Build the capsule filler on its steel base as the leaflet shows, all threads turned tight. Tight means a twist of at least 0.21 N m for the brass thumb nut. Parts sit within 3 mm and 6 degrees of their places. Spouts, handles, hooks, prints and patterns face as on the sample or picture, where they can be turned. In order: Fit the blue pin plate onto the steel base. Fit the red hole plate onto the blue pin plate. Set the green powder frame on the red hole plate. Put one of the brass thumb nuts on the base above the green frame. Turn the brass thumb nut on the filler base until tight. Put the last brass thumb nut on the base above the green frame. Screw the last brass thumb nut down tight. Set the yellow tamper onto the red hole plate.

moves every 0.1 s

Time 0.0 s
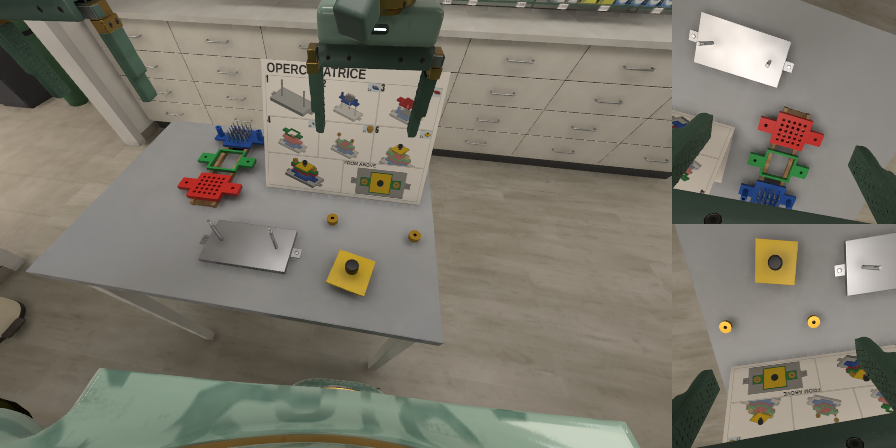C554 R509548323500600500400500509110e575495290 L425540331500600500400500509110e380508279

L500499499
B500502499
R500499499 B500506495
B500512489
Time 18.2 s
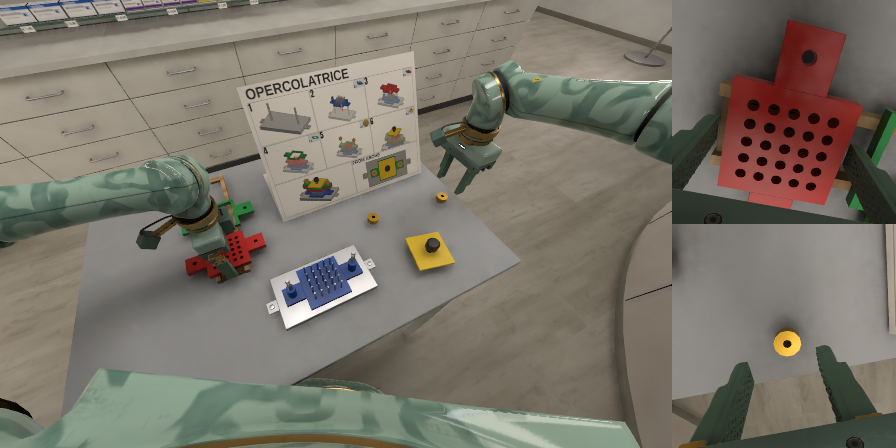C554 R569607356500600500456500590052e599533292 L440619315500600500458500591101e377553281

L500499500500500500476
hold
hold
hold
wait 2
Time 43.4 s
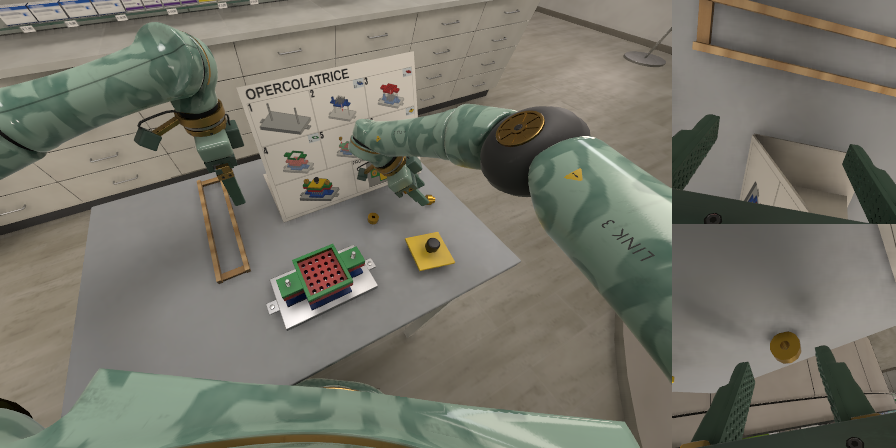C554 R555615355570571498503500600050e552541302 L449589339500600500458500591100e390541297

hold
hold
R504503500
R508508501e506510500
R511512501500499500500e509513500
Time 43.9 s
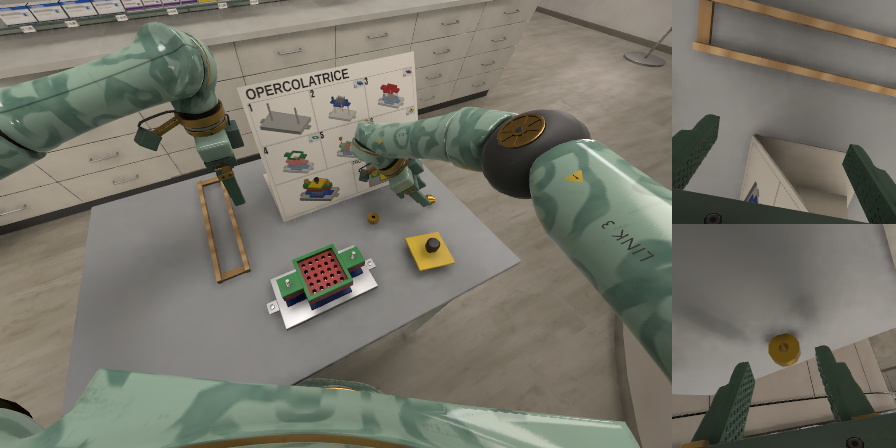C554 R557616355570571498503500600050e553542302 L449589339500600500458500591100e390541297

R513513500e510512500
R510510500
R507507500
R503503500
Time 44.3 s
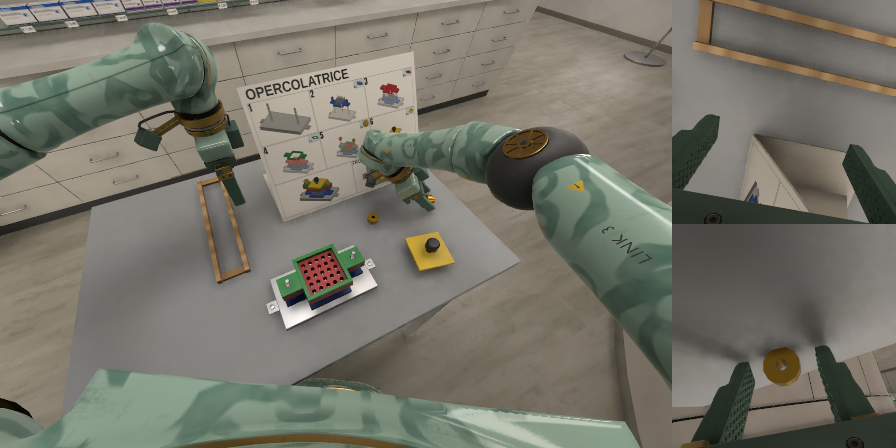C554 R561621355570571499502500600050e556546302 L449589339500600500458500591100e390542297

hold
hold
R500499499500500500465
hold
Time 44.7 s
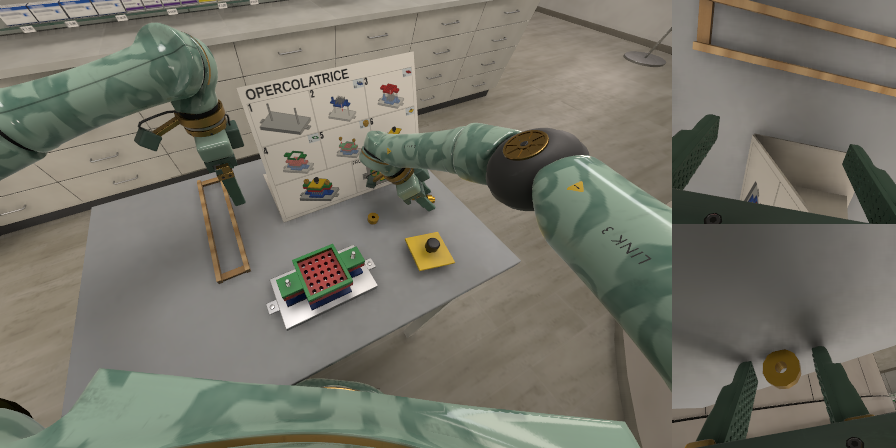C554 R561621355570571499502500600030e557546302 L449589339500600500458500591100e390542297

hold
hold
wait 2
R500491499
R500480499
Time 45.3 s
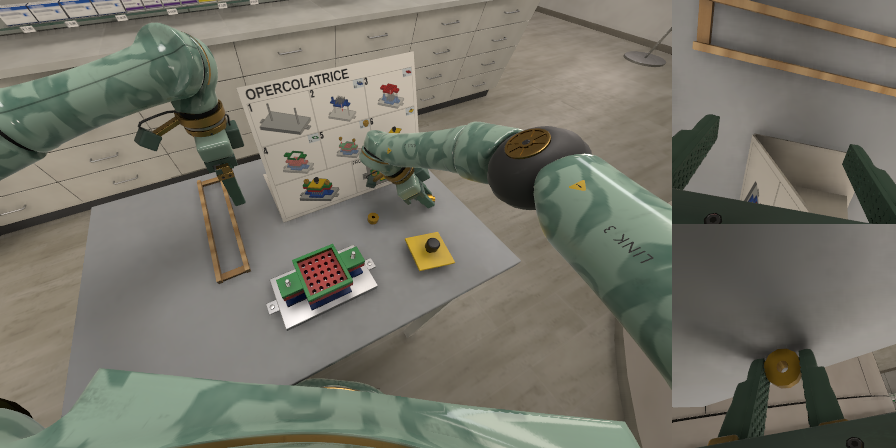C554 R561620355570571499502500600025e557545302 L449589339500600500458500591100e390542297

R500466499499500500500
R497455497498499501500
R490451492495498503500
R483454486491497506500
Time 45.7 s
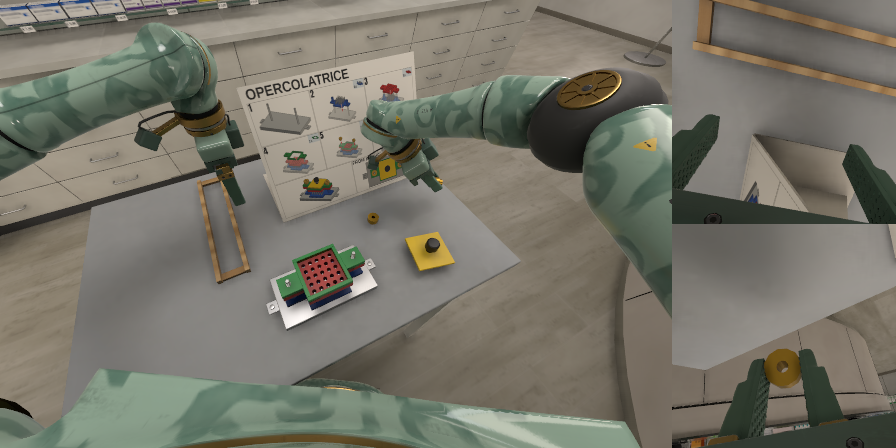C554 R560603354569572498499503600025e561530303 L449589339500600500458500591100e390542297

R477465482488495508500
R474477479486494510500
R472487478485493511500
R471493478485493511500
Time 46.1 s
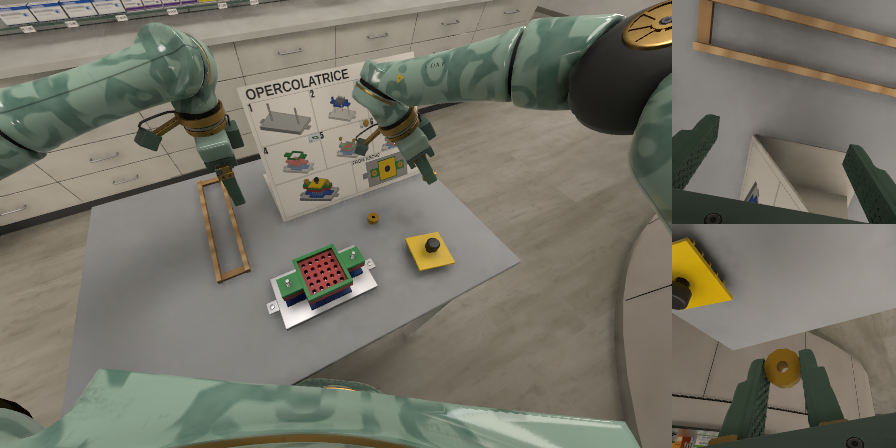C554 R549592346559580489488522597025e562520302 L449589339500600500458500591100e390542297

R471496478486493511500
R471499478486492512500
R472500477487492512500
R472500477487492512500
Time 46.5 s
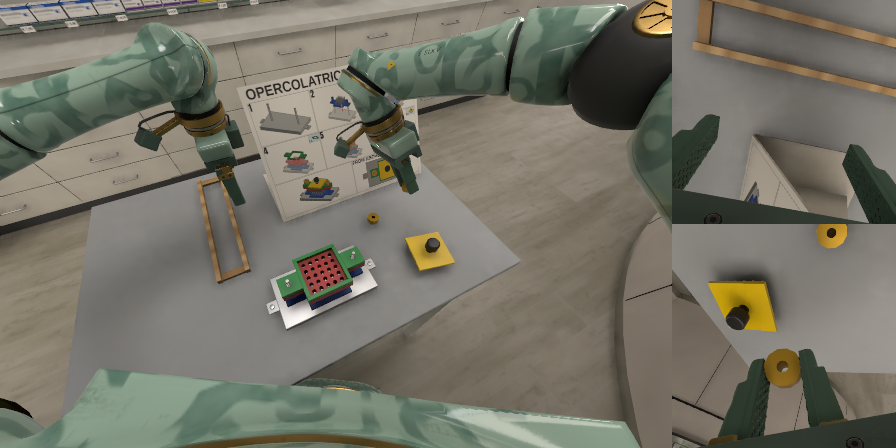C554 R536591336546586478472538588025e561519301 L449589339500600500458500591100e390542297

R472499478488492513500
R472499479488493513500
R472499478488492513500
R472499478489492514500e502511502
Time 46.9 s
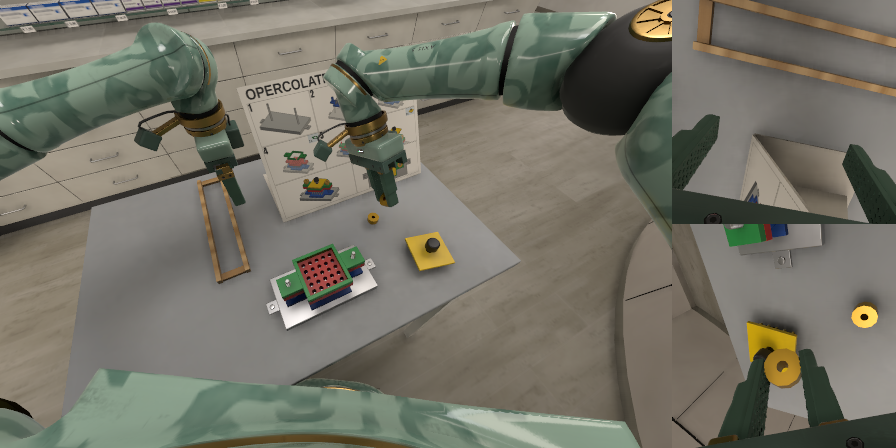C554 R523591327533588467454546576025e560521302 L449589339500600500458500591100e390542297

R472499478490492514500
R473499479490492514500
R472499479490492515500
R472498478491492515500
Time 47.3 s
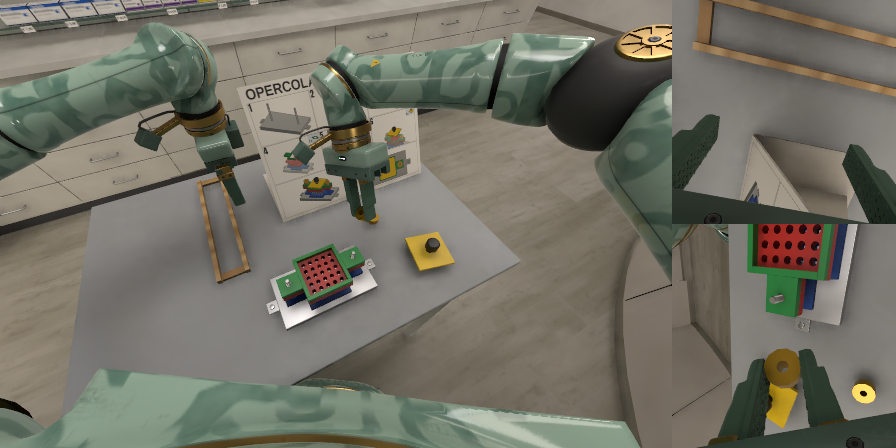C554 R511590317518588456435544562025e561526302 L449589339500600500458500591100e390542297

R472498478491492515500
R472499478491492515500
R472498479492493515500
R472498479493493516500
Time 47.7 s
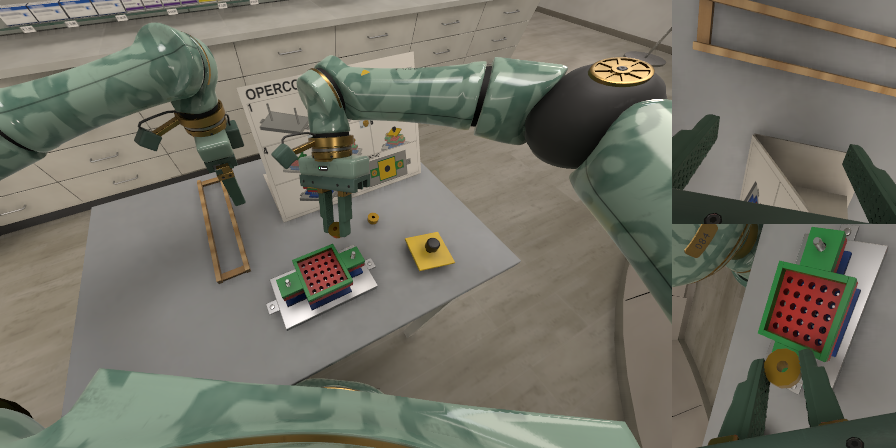C554 R498590308504584446419534548025e559532303 L449589339500600500458500591100e390542297

R473498478493492516500
R473498478493493517500
R472498479493493517500
R473498480494494516500
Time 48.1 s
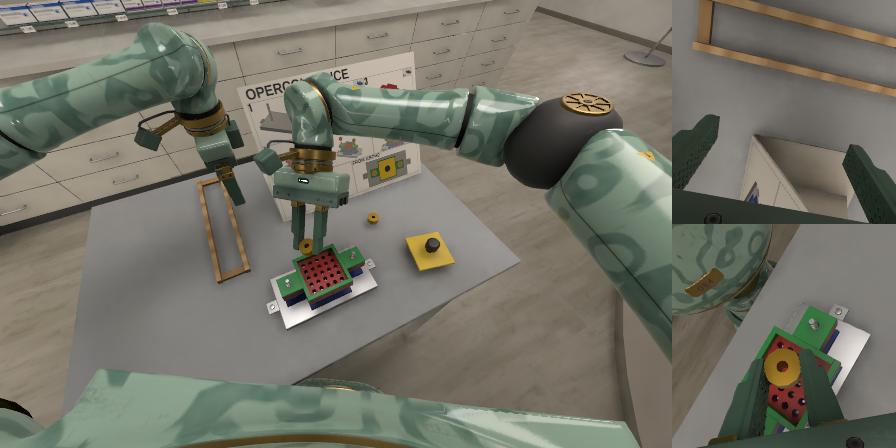C554 R487589300492579439409519536025e557539303 L449589339500600500458500591100e390542297

R476499482495495514500
R481502485496495512500
R488507490497497508500
R494511495499499505500
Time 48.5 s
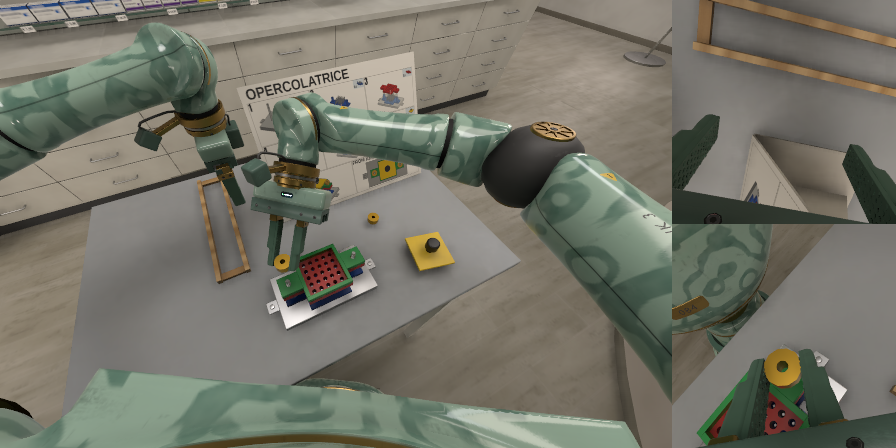C554 R477590292482571432404502527025e554546302 L449589339500600500458500591100e390542297

R498507498
R500502499
hold
hold
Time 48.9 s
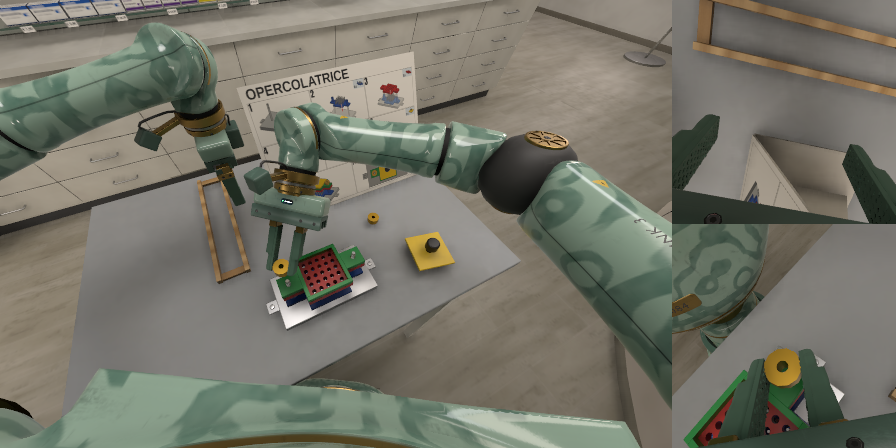C554 R476592292480571432404500527025e555548302 L449589339500600500458500591100e390542297

R501504497
R502509495
R502511495
R501510497499500499500
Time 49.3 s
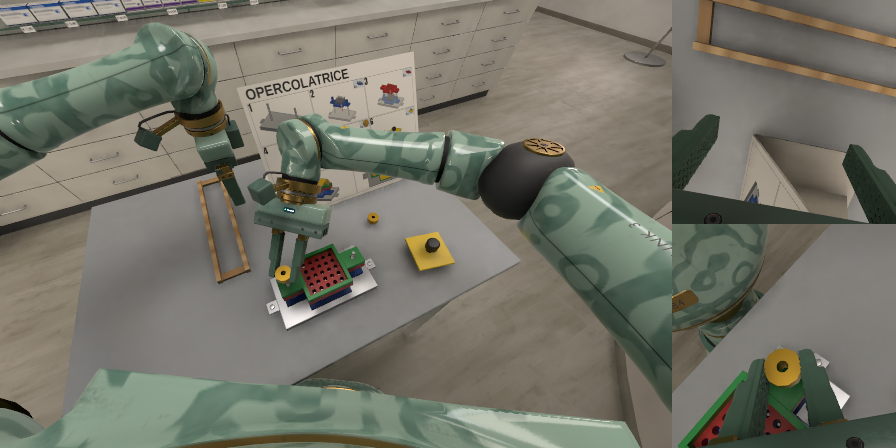C554 R477595290480571432404500527025e555550302 L449589339500600500458500591100e390542297

R500509499
R500507500
R500505500
R500503499
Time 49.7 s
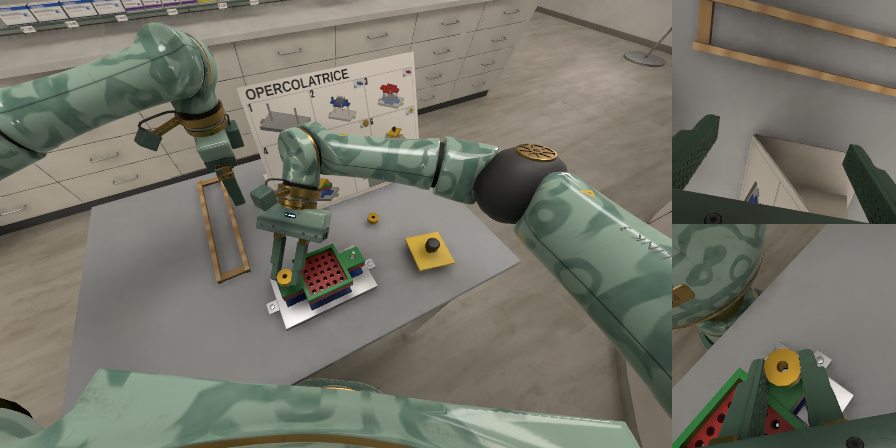C554 R477599290481570431404501527025e554552301 L449589339500600500458500591100e390542297

hold
hold
hold
R500503500
R500505500
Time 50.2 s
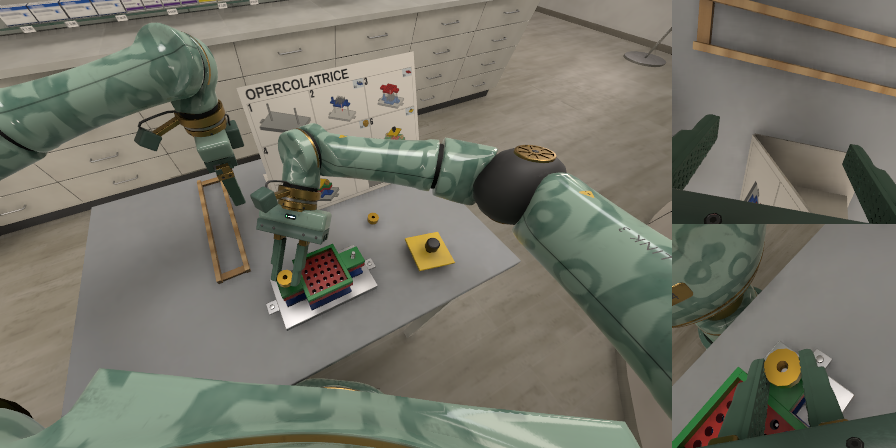C554 R477600290481570431404501527025e554552301 L449589339500600500458500591100e390542297

R500505499
R500504499501500500513
R500503500
hold
